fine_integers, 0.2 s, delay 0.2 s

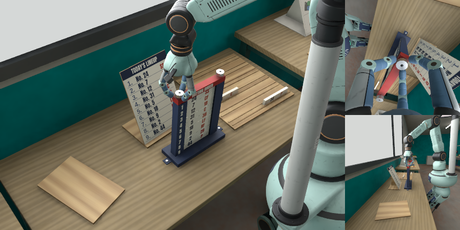R 348 215 290, -1 0 -100, 100 -1 -1, 32, tips 0 -24 146, 21 12 147, -21 12 146. Base. Camera -317 796 1036, 55 -47 -69, -62 -78 3
34769,21456,29031,-22302,-22090,138,3240,0,-2406,14612,2087,1209,14668,-2105,1236,14636,0,0,0

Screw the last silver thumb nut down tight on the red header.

34753,21443,29022,-10547,-29557,85,3219,0,-2353,14611,2041,1251,14661,-2113,1249,14632,-4,0,0
